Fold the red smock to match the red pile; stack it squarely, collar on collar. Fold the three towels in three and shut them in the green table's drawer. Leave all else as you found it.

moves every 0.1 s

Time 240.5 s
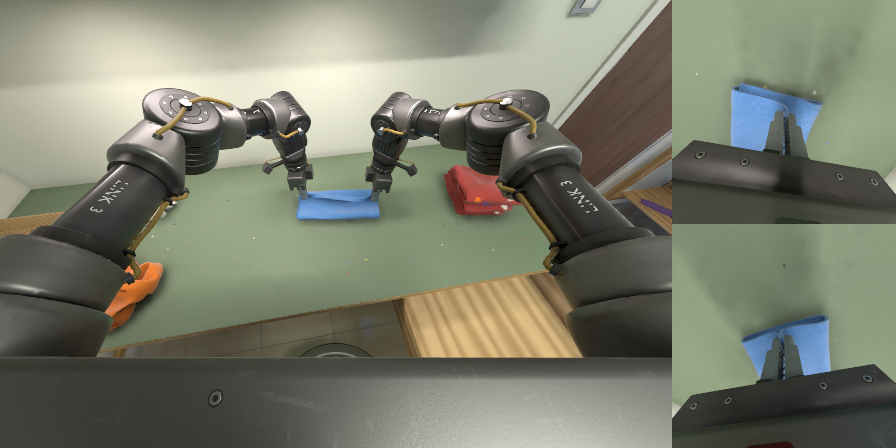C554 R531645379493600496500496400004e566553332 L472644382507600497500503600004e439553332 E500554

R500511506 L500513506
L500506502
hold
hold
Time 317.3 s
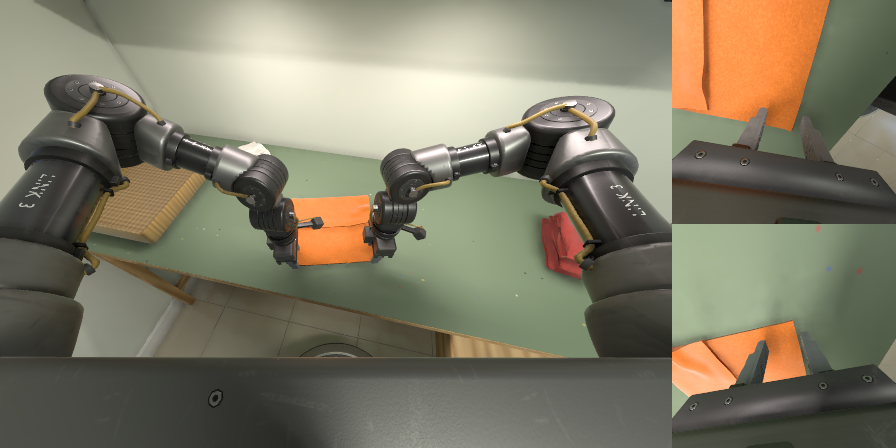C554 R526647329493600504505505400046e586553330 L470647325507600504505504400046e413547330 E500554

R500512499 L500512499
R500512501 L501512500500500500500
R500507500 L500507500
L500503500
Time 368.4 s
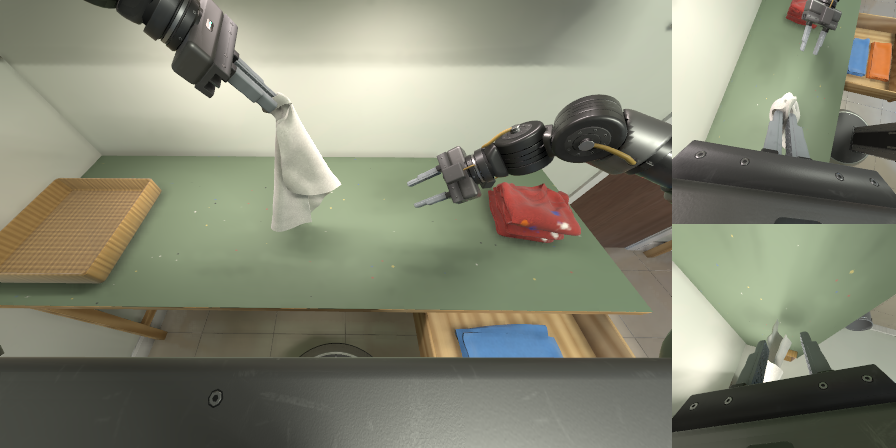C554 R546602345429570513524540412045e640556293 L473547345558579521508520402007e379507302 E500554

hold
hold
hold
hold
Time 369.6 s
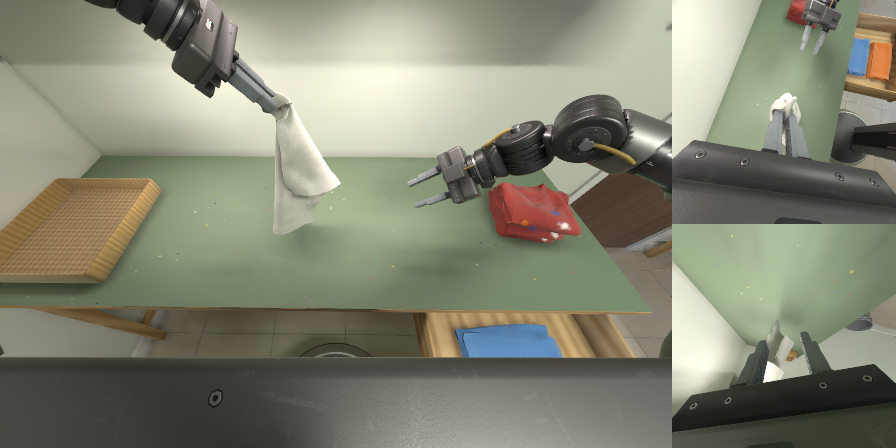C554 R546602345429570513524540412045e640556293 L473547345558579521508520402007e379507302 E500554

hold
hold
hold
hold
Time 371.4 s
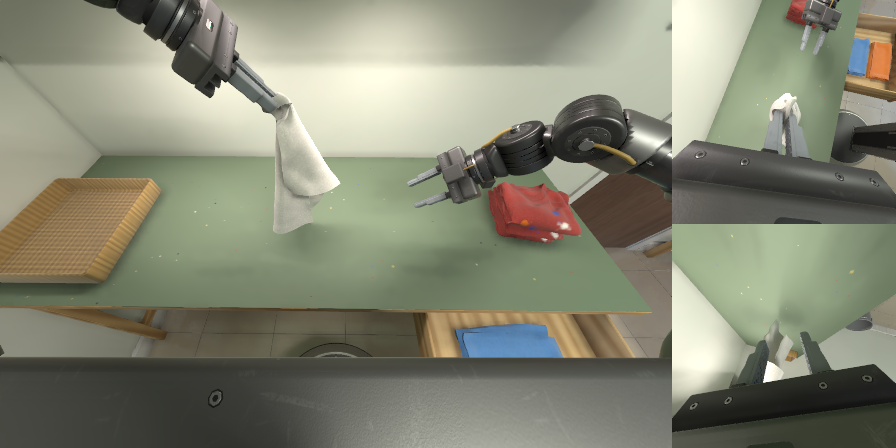C554 R546602345429570513524540412045e640556293 L473547345558579521508520402007e379507302 E500554

hold
hold
hold
hold
R494501502505495502495 L500496500
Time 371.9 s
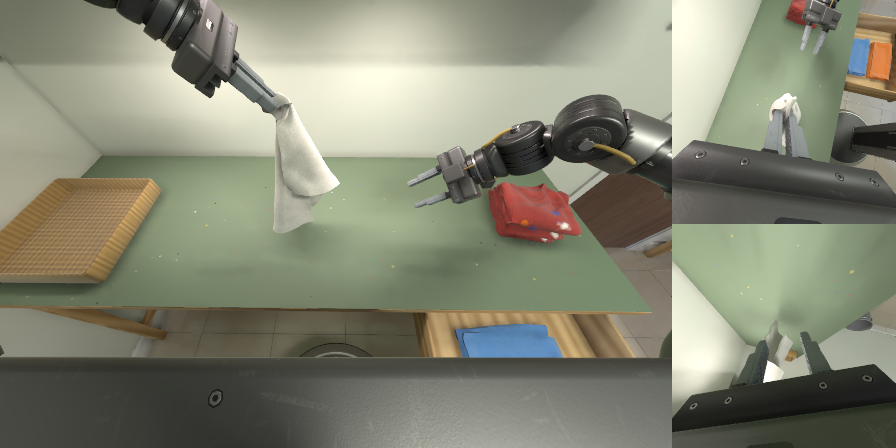C554 R546602345429570513524540412045e640556293 L473547345558579521508520402007e379507302 E500554

R488501504511489505500 L500493500
R483502505515486506500 L500491500
R483502505515486507500 L501492499
R483502504515486507500 L501491499500500499500
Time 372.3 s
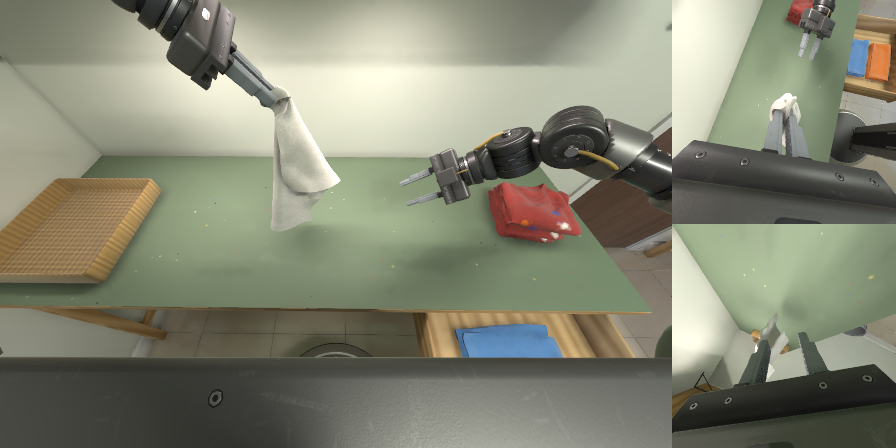C554 R540603347423563512534556424040e639559295 L473545345558579521508520402007e379505301 E500554

R483502504515486507500 L500491500
R483502505516486507500 L499491500
R483502505515487506500e493507507 L500491500
R483502505515487506500e492506508 L500491500
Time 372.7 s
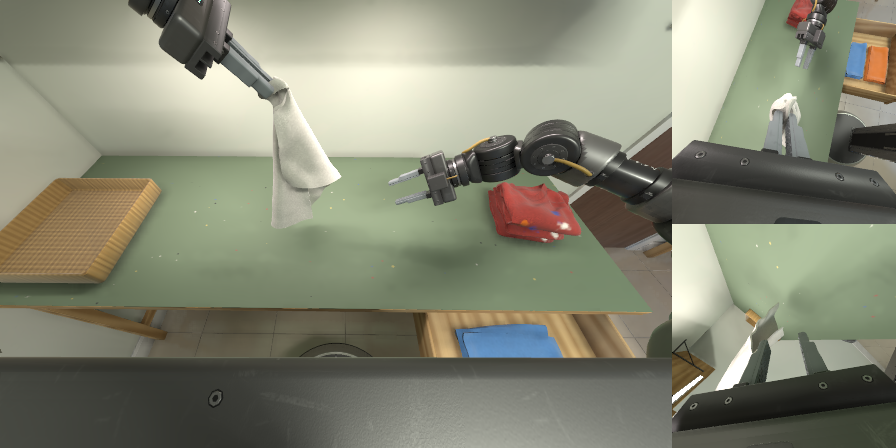C554 R534604349416553508541573444040e637564297 L473541345558579521508520402007e380504300 E500554

R484502504515486507500 L501491500
R483502504515486507500 L500491500500500499500
R483502505515486507500 L500491500
R483502505515487506500 L499491500
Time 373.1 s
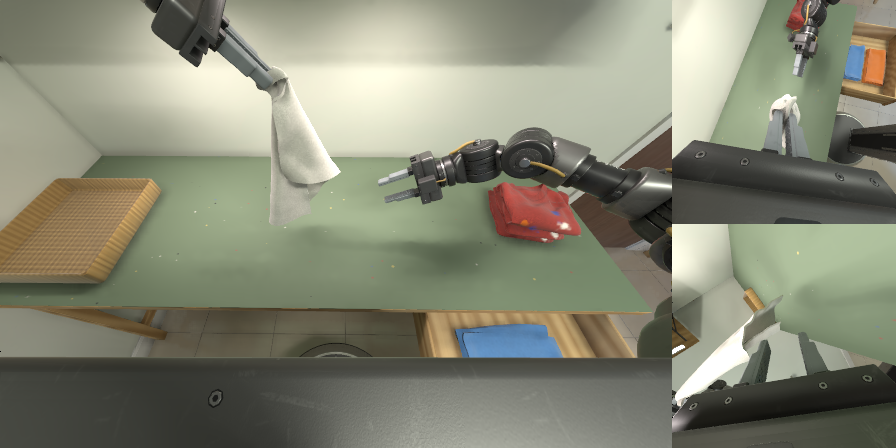C554 R527605351410544501542585468040e632566301 L473538345559578521509520402007e380503300 E500554

R484502505515487506500 L500491499
R484502504515487506500 L500491499
R483502504515486507500 L501491499500501499500
R483502505515486507500 L500491500
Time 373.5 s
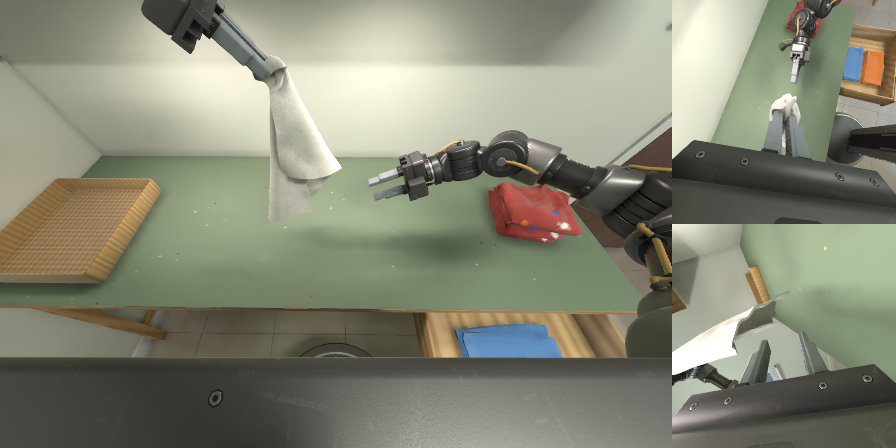C554 R521606352407537493538592494040e626569307 L473534345559578521508520402007e381501299 E500554

R483502505515486507500 L500492500
R484502504515486506500 L500491500
R485502502515487506503 L500491500
R486501502515491508500 L500491500
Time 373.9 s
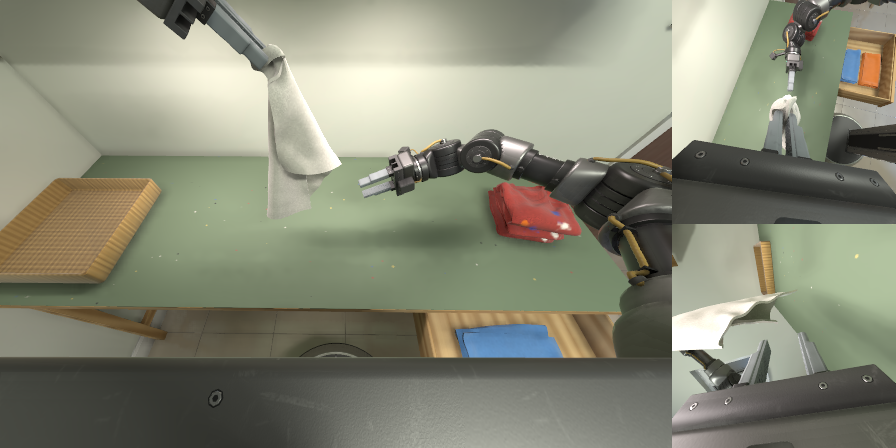C554 R515606354407532482528594520040e619569313 L473531345560578520508520402007e382500299 E500554

R488503501516495510500 L500492500e501494495
R489503499516497512495 L501491499500500499500
R490503498516498513500 L501491499
R490502497516498513500
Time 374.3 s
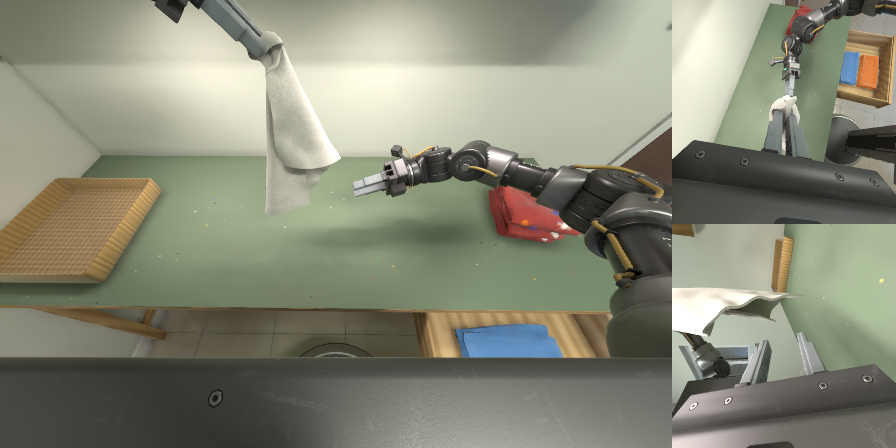C554 R510607354404521482513590541038e616574313 L473528345560577521508520402007e382497297 E500554

R490503498516498512500
R490502498516498512500
R490503498516497512500
R491503498516497513500
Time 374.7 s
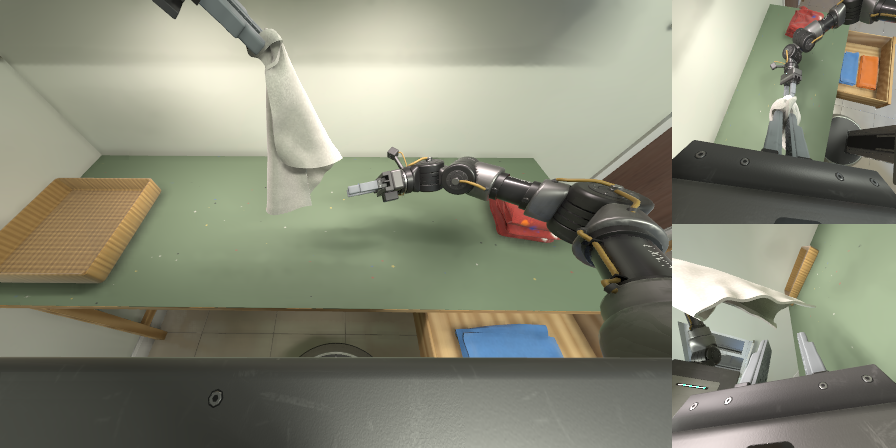C554 R506608353402509482497580560038e614581312 L473527345560577520508520402007e382497297 E500554

R491503498516497512500
R490503498515498512500
R490502498516498512500
R490502498516498513500
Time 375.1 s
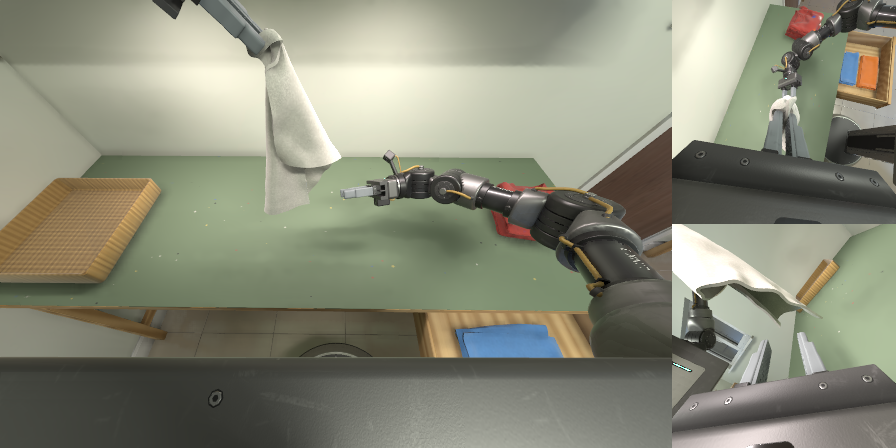C554 R502609352402497480483564575038e609586313 L473527345560577521508520402007e382497297 E500554

R491502498516498512500
R490503497516497512500
R490503497516497512500
R490503498516497513500
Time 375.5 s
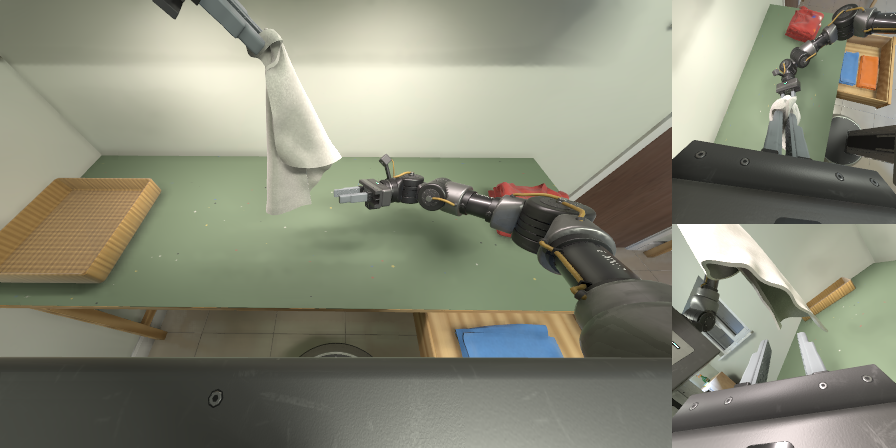C554 R499610352404486474471542586038e603591314 L473527345560577521508520402007e382497297 E500554

R490502498516498512500
R490503498515498512500
R490502498516497512500
R490503498516497512500
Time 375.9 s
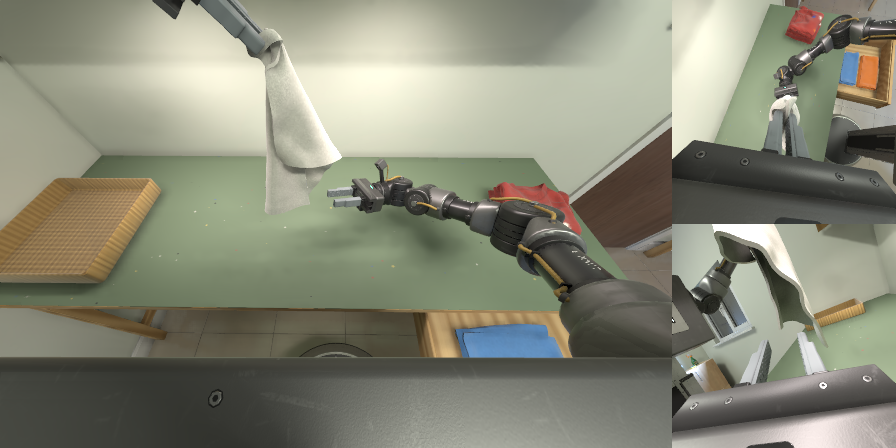C554 R495611351408477467463518591038e594595315 L473527345560577521508520402007e382497297 E500554

R491502498515498512500
R494502498509499508500
hold
R500500499
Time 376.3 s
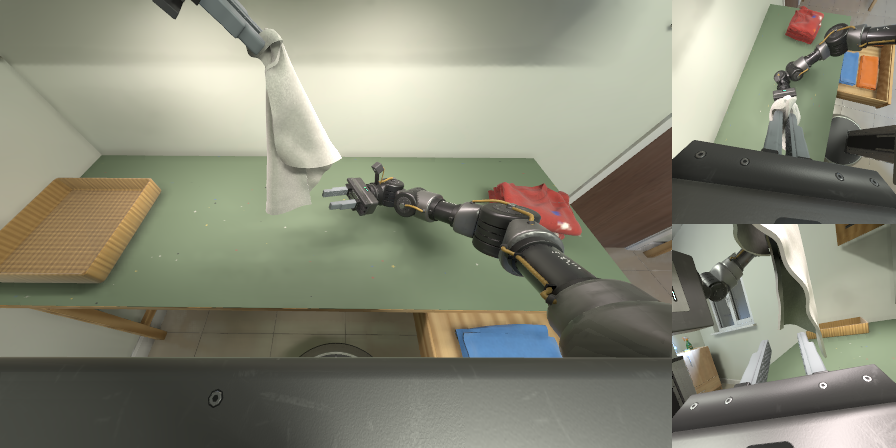C554 R493612350412472462460500592038e587598316 L473527345560577520508520402007e383497297 E500554

R500500499500500500500
R500500500
hold
hold
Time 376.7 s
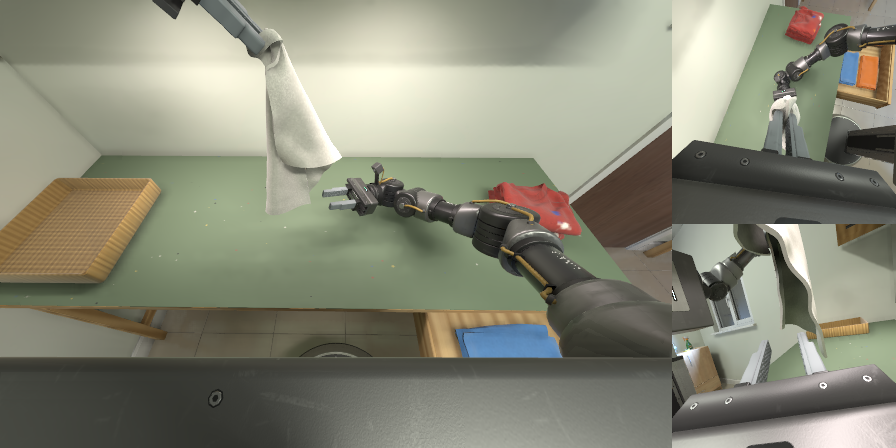C554 R492612350412472462460500592038e587598316 L473527345560577521508520402007e382497297 E500554

hold
hold
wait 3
R493497496500500500496
R486494491
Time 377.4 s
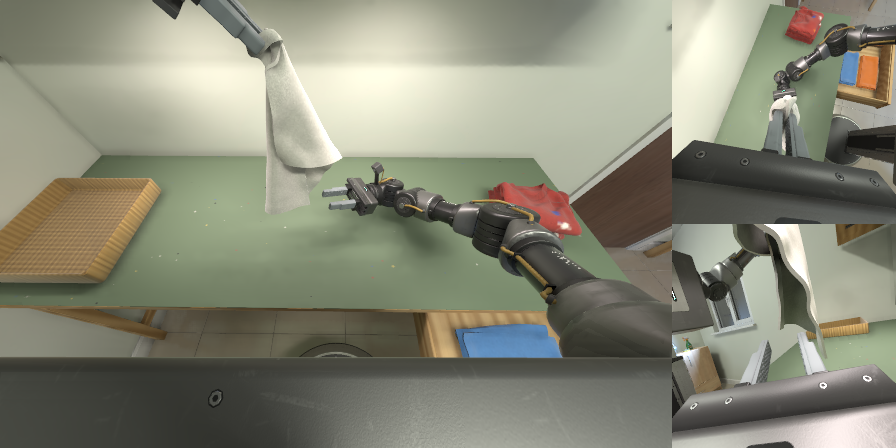C554 R492612350412472462460500592038e587598316 L473527345560577520508520402007e382497297 E500554

R481492488
R481493488
R481493489
R482492489
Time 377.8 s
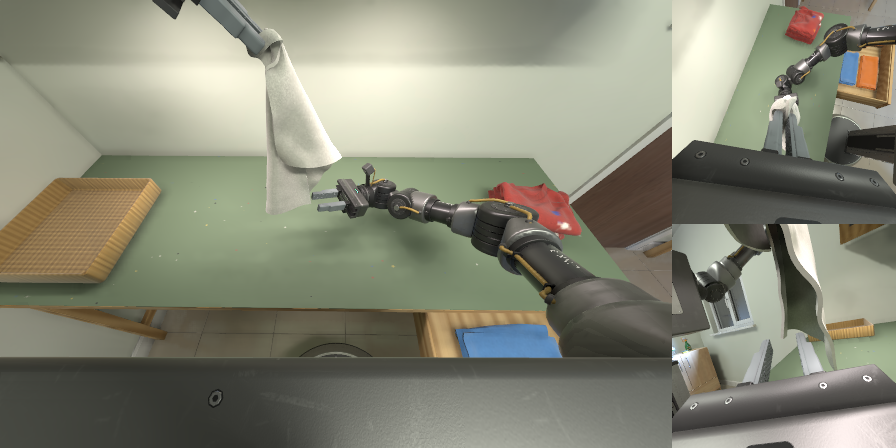C554 R485609346412472462460500592034e586597317 L473527345560577521508520402007e383497297 E500554

R482492489
R483493489
R488496492
hold
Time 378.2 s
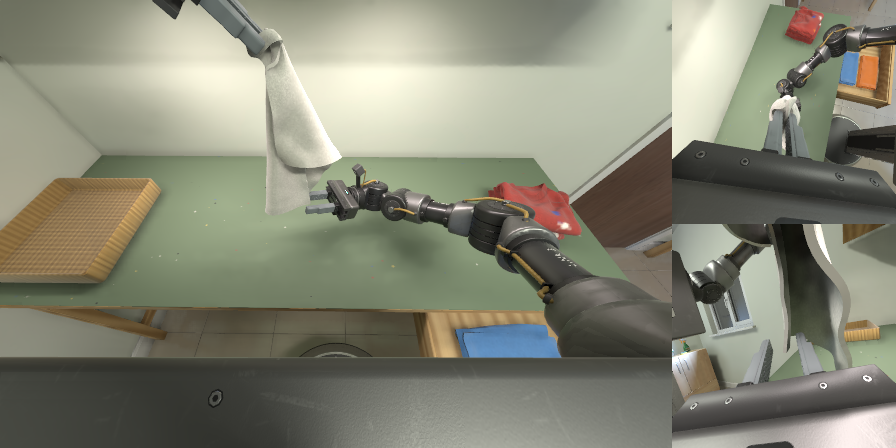C554 R478607342412472462460500592034e584597318 L473527345560577521508520402007e383497297 E500554

hold
hold
R501500500500500500466
hold
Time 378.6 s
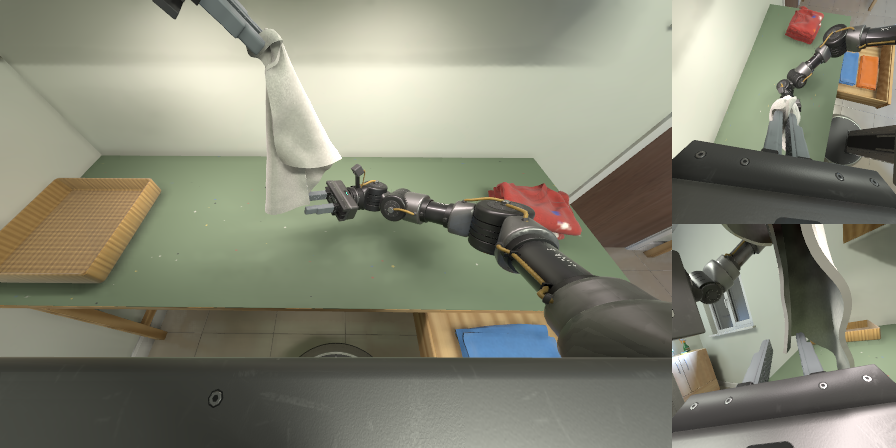C554 R478607342412472462460500592033e584597318 L473527345560577521508520402007e382497297 E500554

hold
hold
hold
hold
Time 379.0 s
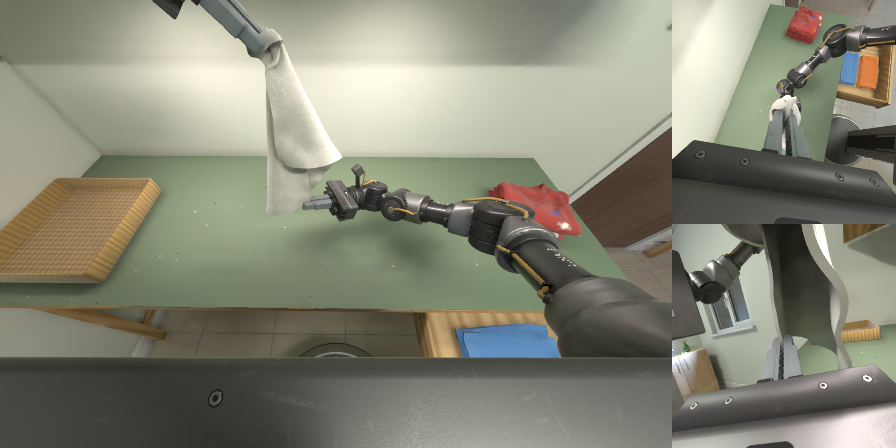C554 R478607342412472462460500592003e584597318 L473527345560577521508520402007e382497297 E500554

hold
hold
hold
hold
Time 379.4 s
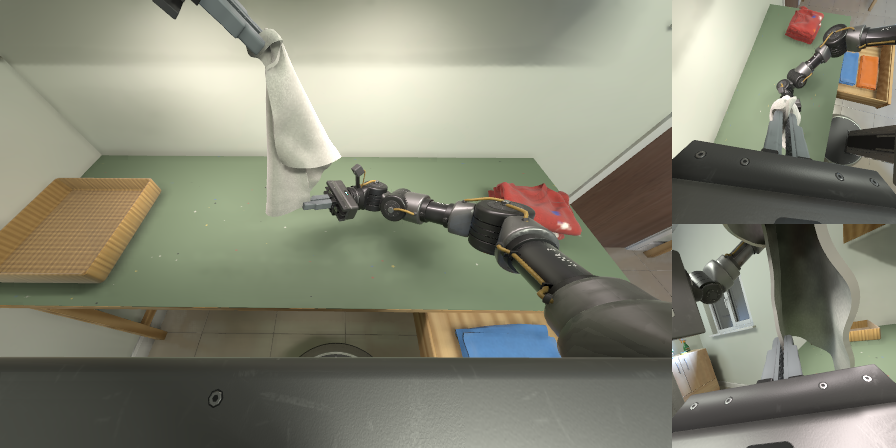C554 R478607342412472462460500592003e584597318 L473527345560577521508520402007e382497297 E500554

hold
hold
hold
hold
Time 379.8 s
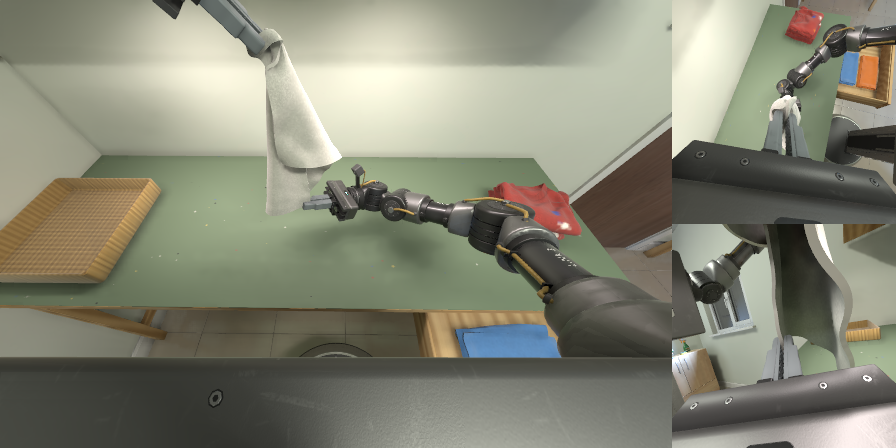C554 R478607342412472462460500592003e584597318 L473527345560577521508520402007e382497297 E500554

hold
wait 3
R510493500497501495500 L492507500500501499500
R520487500493503490500 L484515500
R527483500491504488500 L478521500500501498500
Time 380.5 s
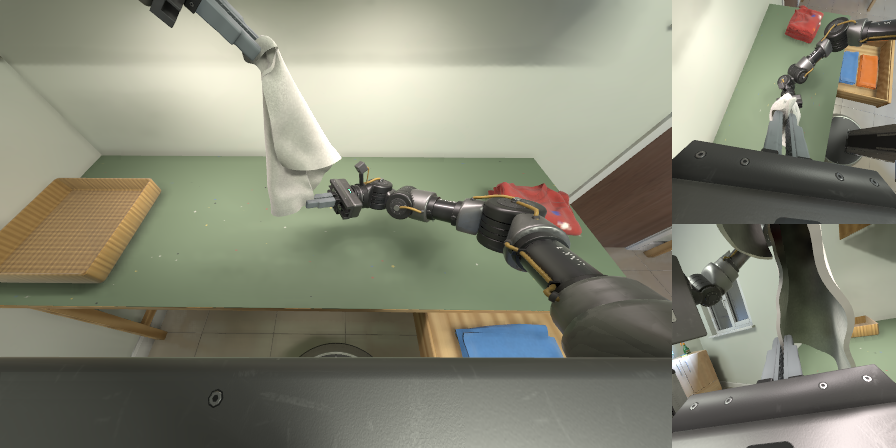C554 R481604342410476464462506592003e590594317 L471530345561577520508519402007e379500297 E500554

R527484499491504488500 L478522499500502497500
R526483499491504488500 L479522499
R524484500491504488500 L480521500500502498500
R523483500489504488500 L482520500499501498500
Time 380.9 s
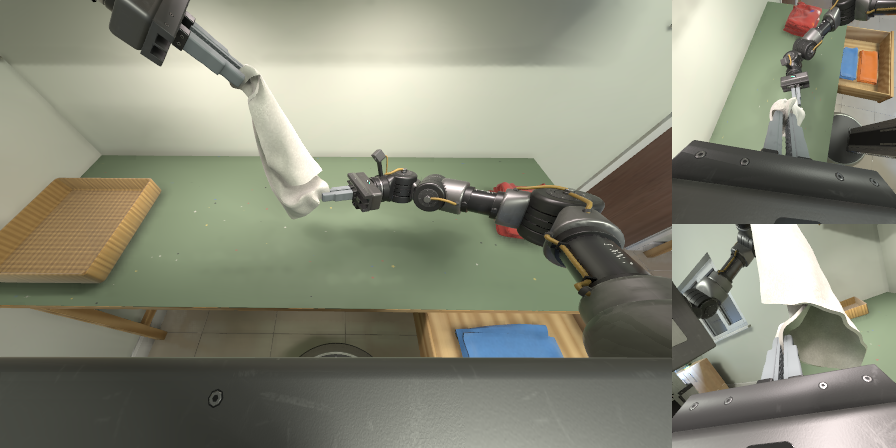C554 R491598341405487472469523592003e606585315 L463538345564575519506519402006e371508295 E500554

R521482500488504489500 L484520500499501498500
R518482499486504490500 L486520500500501498500
R516482500486504491500e522479493 L487520500500502497500
R515482500486504490500e521477493 L487521500
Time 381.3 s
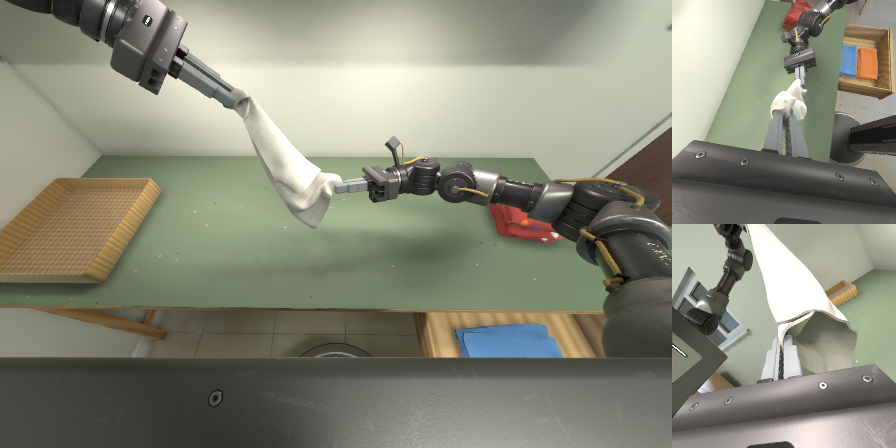C554 R499591341402496479479543588003e616577312 L457546345566573517505518402006e365515293 E500554

R515481500486504490500 L487521500499502498500
R515481500486504490500 L487520499500501498500
R516482500486504491500 L488520499500501497500
R515482500486504491500 L488520499500501497500
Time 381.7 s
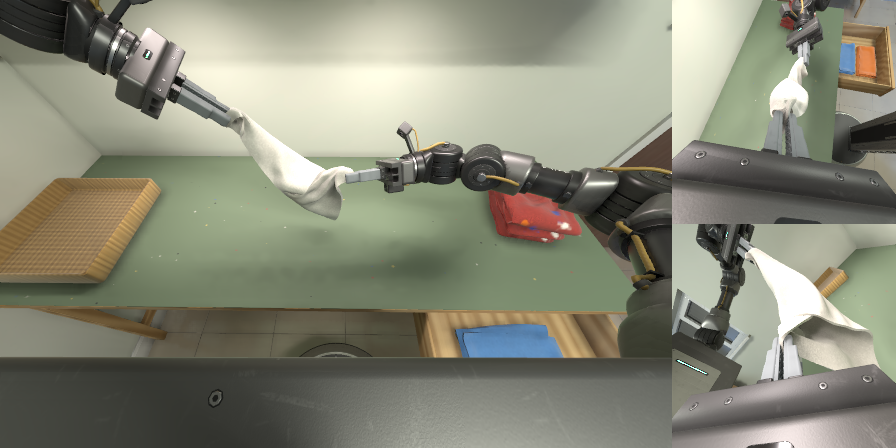C554 R505584341401506484491561579003e623569309 L452554345569571516504518402006e360522290 E500554

R513482500486504491500 L490521500499502497500
R511482500485505491500 L492522500
R510482500485506492500 L496522500499501498500
R508482500484507492500 L498522500500501498500e494511496
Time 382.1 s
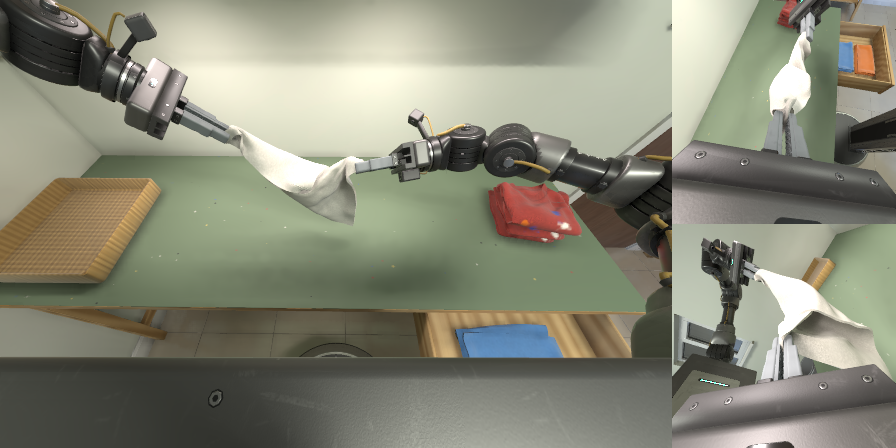C554 R509577342402514489503575566003e628562306 L449563345571569514503517401006e357528288 E500554

R507482499484507493500 L499523500500501497500
R506481500484507493500 L500522500500501497500
R506482500484506493500 L500523500499501497500
R507482501484506493500 L499523500499501498500
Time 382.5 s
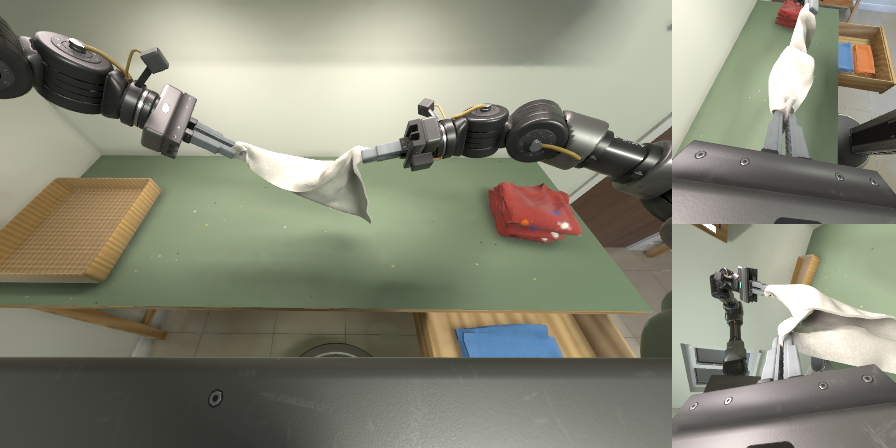C554 R512570342403522494516587547003e631556304 L449571345574566513502516401006e355533288 E500554

R507482500484507493500 L500523500499501498500
R506482499484507493500 L501521500499501498500
R505482499484507493500 L504520499500501497500
R504484500484506494500 L506518499500500497500
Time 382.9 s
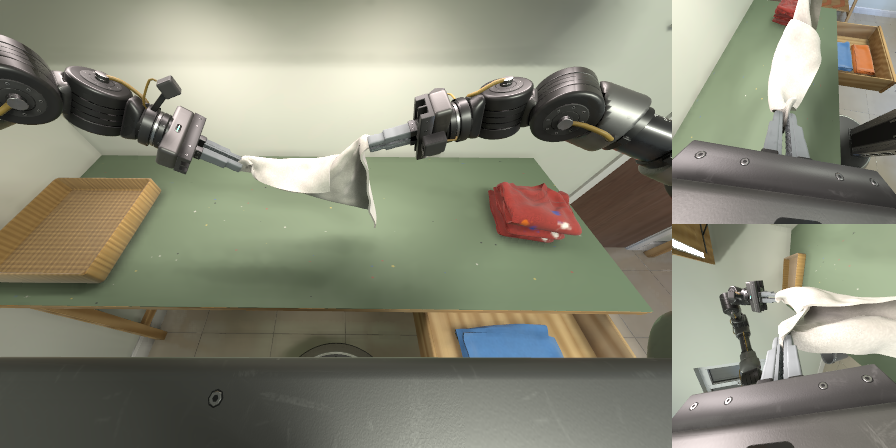C554 R514563341405530497528593526003e632550304 L449580345576564511502515401006e354538288 E500554

R503485500485507495500 L509517500499500498500
R502486500485507496500e500484499 L512514500499500498500
R502487500485507496500 L514513500499501498500
R501487500485507496500 L515513499499501498500
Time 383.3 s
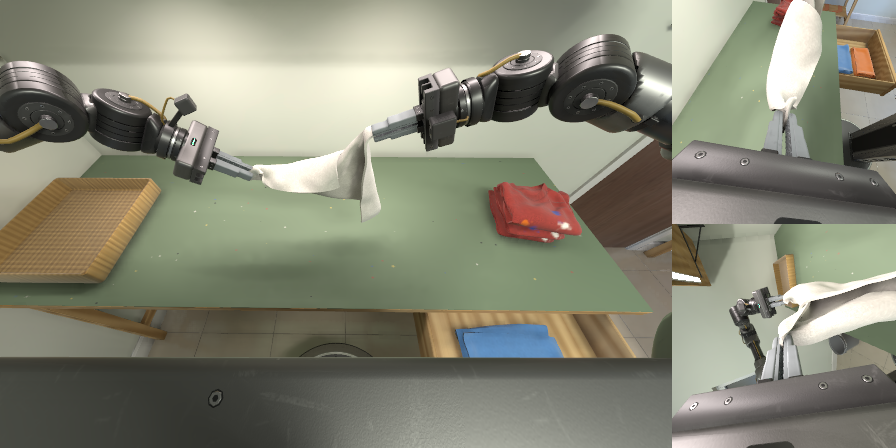C554 R515558342406535499535594503003e632544303 L453586345578562510502514401006e355542290 E500554

R501487500485507496500 L515513500499500498500
R501487500486507496500 L515513500499500498500
R501487500485507496500 L515513500500500498500
R501487500485507496500 L515512499499500498500
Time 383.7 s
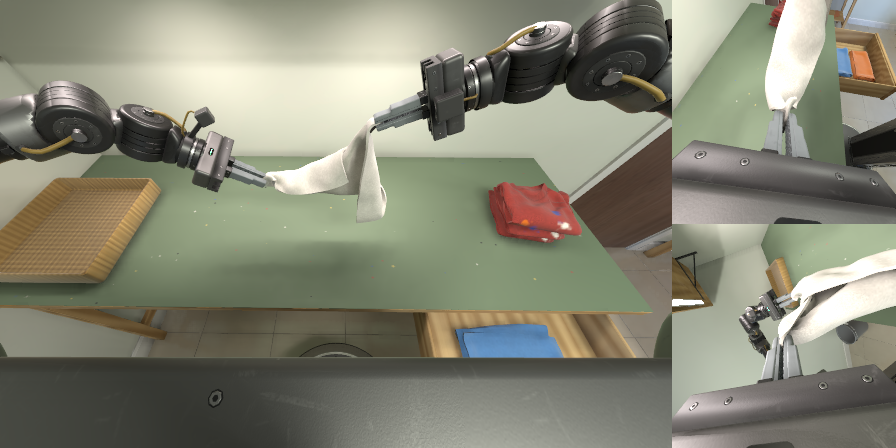C554 R516553342408540501539590481003e631539304 L459591345580560509502512401006e358545294 E500554

R501487500485507496500 L514512499499500498500
R501487500486507496500 L513511499499501497500e505505507
R501489499486506496500 L511510500500501497508
R500490499485507497500 L508508500
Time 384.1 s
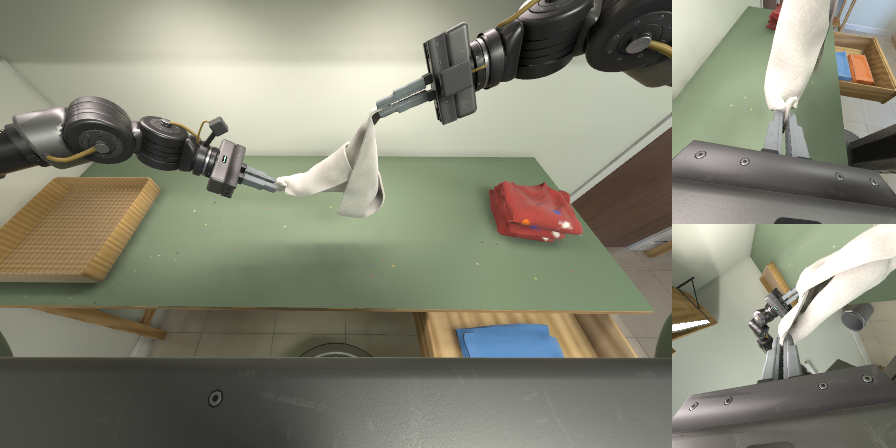C554 R516547342410545501541582461003e629534304 L464595345582557508501511401006e360546297 E500554

R500490500485508498500e497488501 L504505500500500499524
R500492500485508498500 L500504500
R501493500485508498500 L498503500500500499516
R501494499484508498500 L496502500
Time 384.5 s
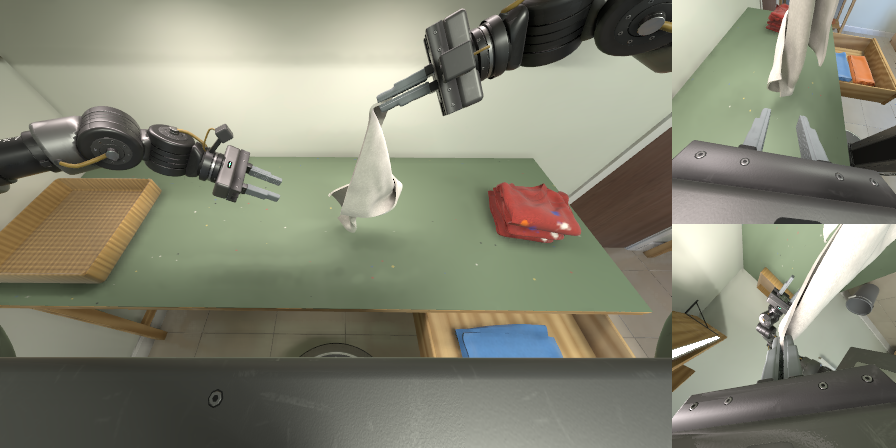C554 R516545342412547501538571441003e628532305 L465598345582556508501511401044e360549298 E500554

R500492500485508498500 L494500500500500499500
R500492500486509498500 L491499500499500499500
R501492501486510498500 L487498500499500498500
R502491501487511498500 L484497500499500498500
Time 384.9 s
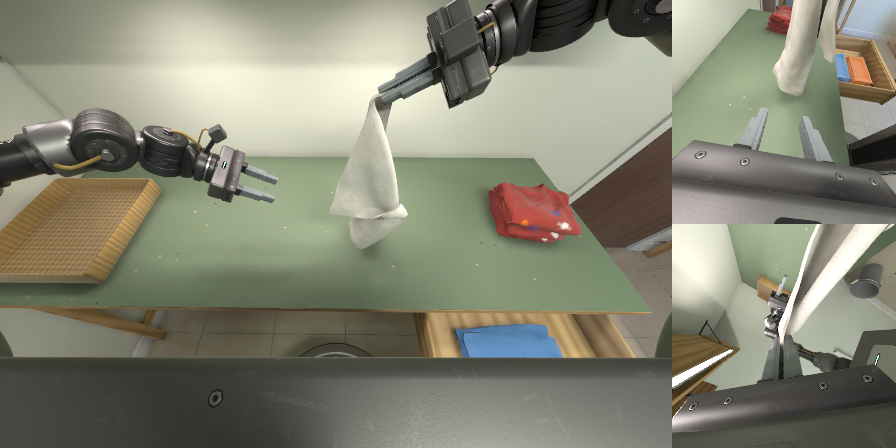C554 R516542342413550502531557424003e627530305 L462598345583555507501510401044e359549295 E500554

R503491501487511498500 L481496500499500498500
R503491501487511498500 L481496499499500498500
R503491501487511498500 L481496500499500498500
R503490501487511498500 L481496500499501498500
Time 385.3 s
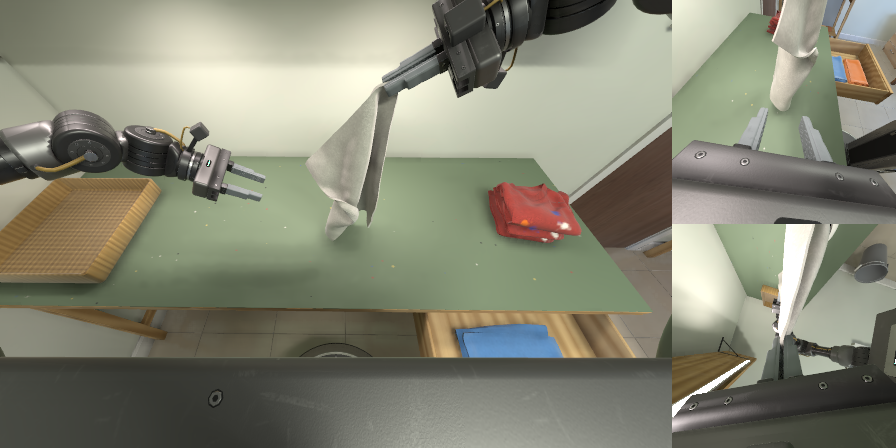C554 R518539342415553505520542411003e626527305 L455596345585552506502509400044e355549290 E500554

R502490501487511498500 L481496500499501498500
R502491501487511498500 L481496499499500498500
R502492501487510498500 L482497500499500498500
R502494501492507498500 L488498500
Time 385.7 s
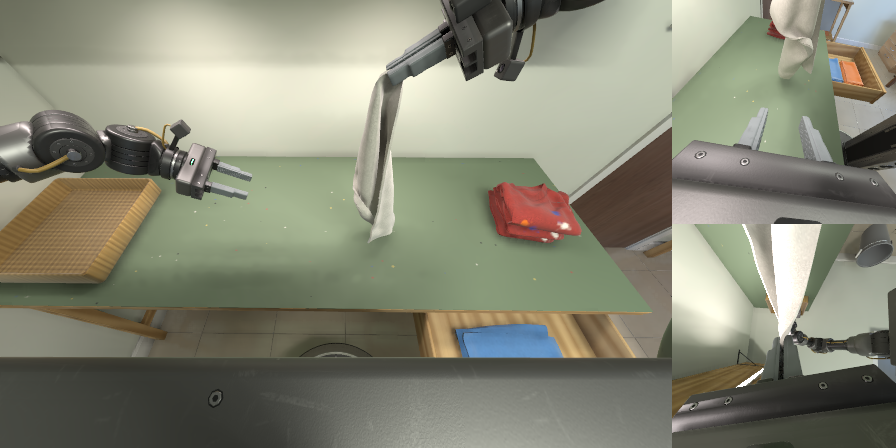C554 R518535343417556508508525404003e625523305 L447595345586550505502508400044e352549286 E500554

R501497500496503499500 L495499500
hold
hold
R500500500
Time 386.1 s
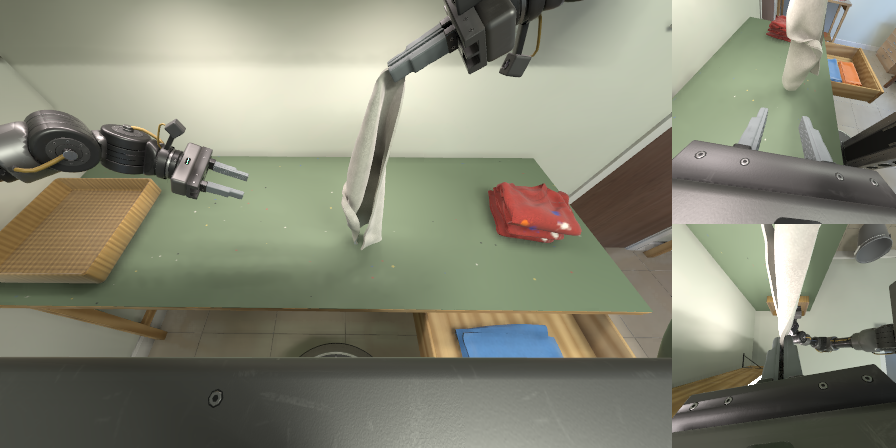C554 R519535343418557508506522403003e624522305 L446595345587550505501508400044e352549285 E500554

hold
R499500500
R499500500
hold
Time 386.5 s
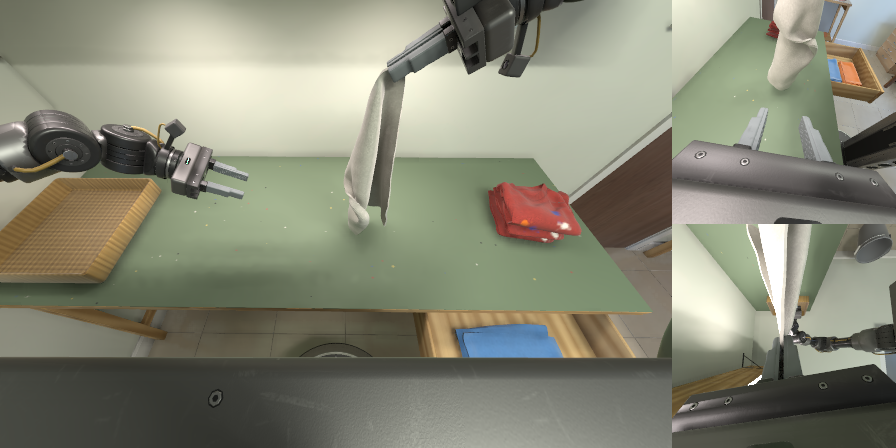C554 R518535343418557508506522403003e624522305 L446595345587550505501508400044e352549285 E500554

hold
hold
hold
hold
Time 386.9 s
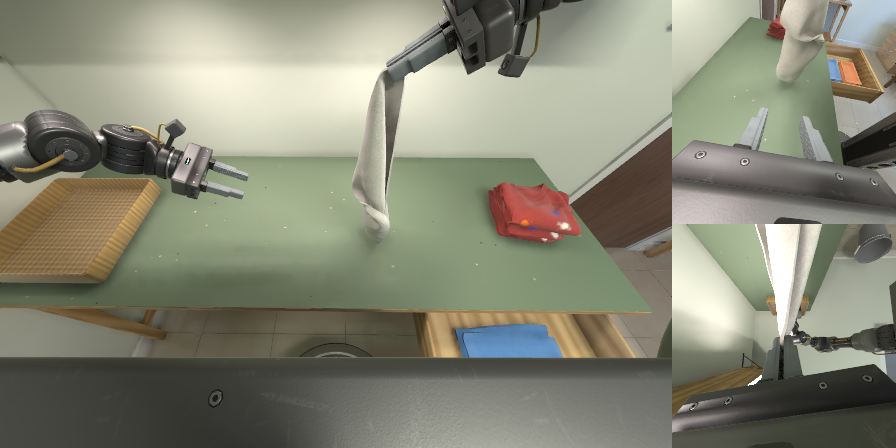C554 R518535343418557508506522403003e624522305 L446595345587550505501508400044e352549286 E500554

hold
hold
hold
hold
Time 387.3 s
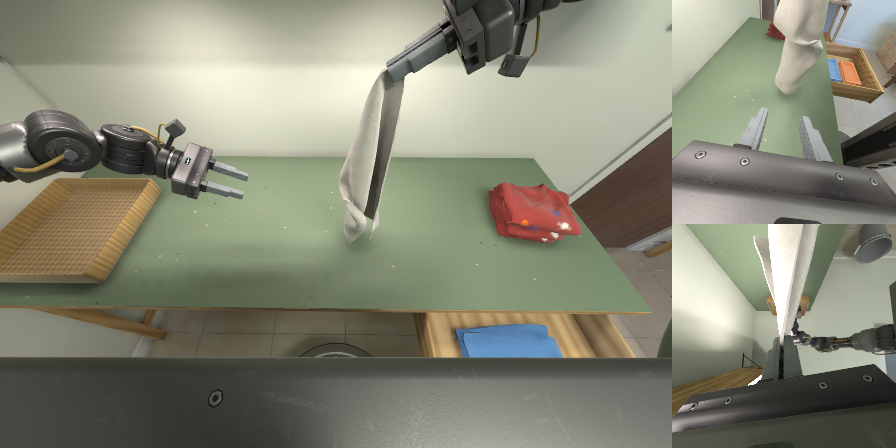C554 R518535343418557508506522403003e624522305 L446595345587550505501508400044e352549286 E500554

hold
hold
hold
hold
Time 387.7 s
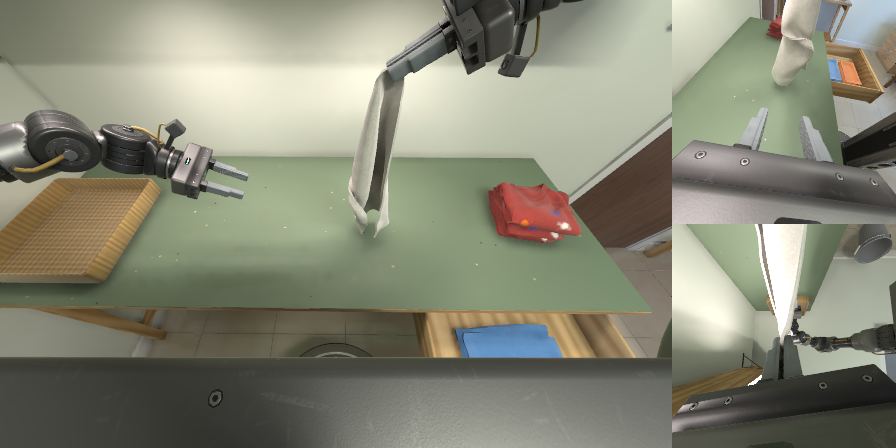C554 R518535343418557508506522403003e624522305 L446595345587550505501508400044e352549285 E500554

hold
hold
hold
hold
